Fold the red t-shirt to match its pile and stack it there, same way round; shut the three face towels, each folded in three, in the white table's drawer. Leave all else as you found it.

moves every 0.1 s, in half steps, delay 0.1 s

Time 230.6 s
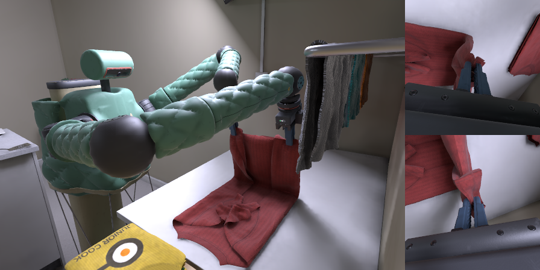C517 R571565432519596523560471574008e459532352 L529565467518596523560471574008e530487580

R449506442508500493500 L449506442506500494500e496488404
R449520442509500495500 L449520442508500493500e495492398
R450530444509500495500 L451528443508500493500e495500398
R450538444508500493500 L451538443508500493500e495508395
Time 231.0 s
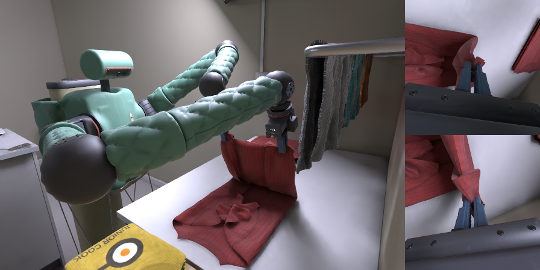C517 R560569418523593528559463572008e441539337 L517569453523593529559463572008e528482556

R454540446508500493500 L454542446506500494500e495512398
R456540450508500493500 L454544451506500494500
R458542453507500496500 L456544454506500494500
R459548455507500496500e440540471 L459546455506502494500
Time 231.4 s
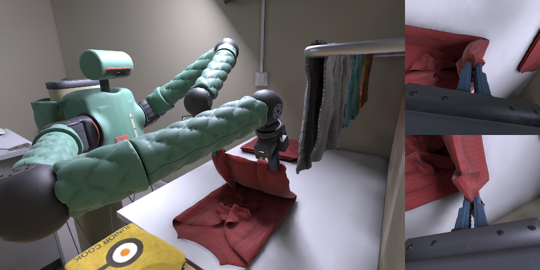C517 R552577408527590533557457570008e430546329 L509577442527591533557458570007e527482541

R460552457507500496500e440536473 L460550454506502494500
R460554457506500494500 L461554456506500494500
R462554457506500494500 L462556457506500494500e485534406
R462556457508500493500 L462556457506500494500e483534405
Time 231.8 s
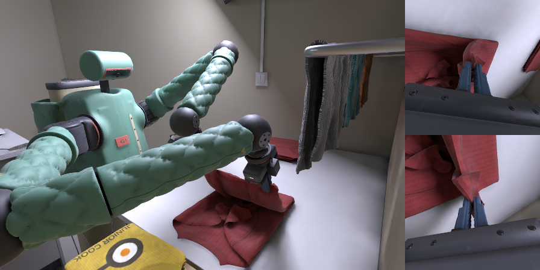C517 R543589398530588537555452568008e416553323 L501588432531588537555452568007e524486522

R461558458508500493500 L461558458506500494500e480540405
R462556460508500493500 L462558460508500493500e477544408
R466552462508500493500 L464554463508500493500e474544411
R471544468507500496500 L470544469506500494500
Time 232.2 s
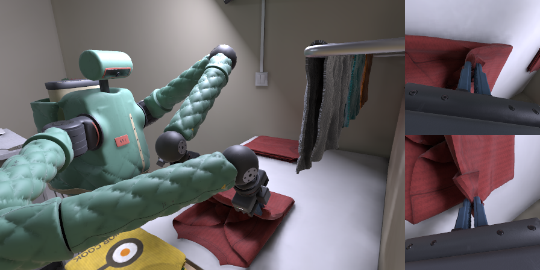C517 R536601388534584542553446565008e402560319 L493601423534584542553446565007e519492504

R479532477505500497500 L478530478504500495500
R489514490 L489514490
hold
L499498503
